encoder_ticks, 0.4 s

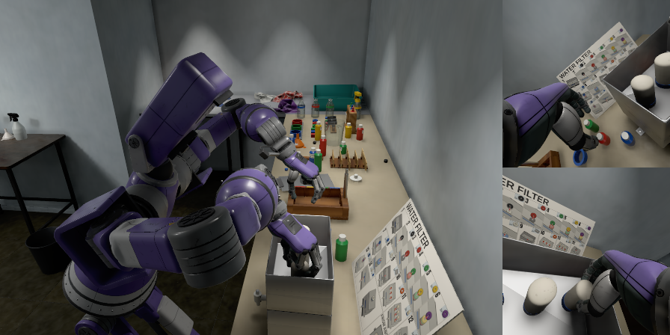R joints 142 33 -103 128 77 -96 120, 438 -89 254, 0 1 -100, 88 -47 -1, 34, tips 14 23 124, 24 72 125, 6 72 125, -10 43 56. L joints 148 69 -107 133 77 -71 57, 438 200 273, 0 1 -100, -99 17 0, 45, tips 15 -16 124, 24 -77 125, 6 -77 126, -10 -40 66. Torso joints 437. Base. Camera 460 -735 818, -17 89 -43, 98 17 -4
3662,2427,874,3505,2920,955,3415,34,14,23,124,24,72,125,6,72,125,-10,43,56,3729,2836,833,3566,2925,1237,2701,45,15,-16,124,24,-77,125,6,-77,126,-10,-40,66,437,0,0,2048

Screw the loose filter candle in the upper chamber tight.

3669,2372,859,3457,2976,901,3534,20,17,46,117,23,61,123,6,61,122,-10,43,56,3728,2836,833,3566,2924,1238,2701,45,16,-16,124,24,-77,125,6,-77,126,-10,-40,66,438,0,0,2048
